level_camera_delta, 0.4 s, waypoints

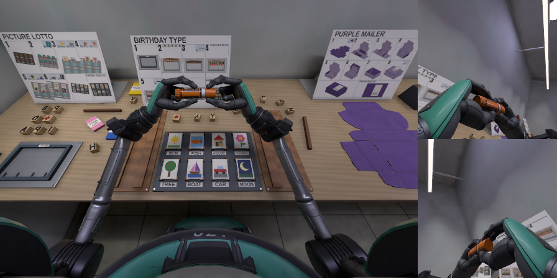R 5 245 326, -100 -5 -2, 1 -64 76, 19, tips 15 28 124, 24 63 125, 6 63 125, -10 42 56, -22 41 51. L -45 249 327, 100 0 0, 0 64 -77, 18, tips 16 -31 124, 24 -65 125, 7 -63 125, -10 -43 55, -22 -42 50. Base. Head 0 48. Camera 493, 0 82 57, 100 0 0

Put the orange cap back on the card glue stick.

R488500500500500500485t503519494i498487496m500493497r500500500l501499501 L499500500500500499485t503474490i497517494m499510496r500500500l501501502 B500500500 E500500
